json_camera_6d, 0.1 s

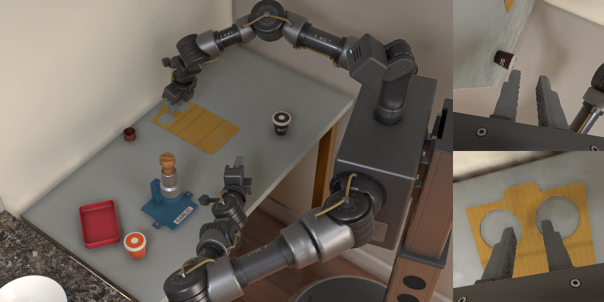R -166 -146 2129, -22 53 82, 62 -57 54, 30. L 38 38 1830, 14 -59 80, -12 -81 -58, 20. Camera 1465, -2 -69 -72
{"right": {"position": [-0.166, -0.146, 2.129], "rotation": [-0.753, -0.628, 0.198, 0.619, -0.573, 0.537], "gripper": 0.030}, "left": {"position": [0.038, 0.038, 1.830], "rotation": [-0.983, 0.009, 0.184, -0.115, -0.809, -0.576], "gripper": 0.020}}

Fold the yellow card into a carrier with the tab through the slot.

{"right": {"position": [-0.169, -0.135, 2.143], "rotation": [-0.752, -0.629, 0.195, 0.619, -0.573, 0.537], "gripper": 0.030}, "left": {"position": [0.038, 0.038, 1.830], "rotation": [-0.983, 0.010, 0.182, -0.115, -0.809, -0.576], "gripper": 0.020}}
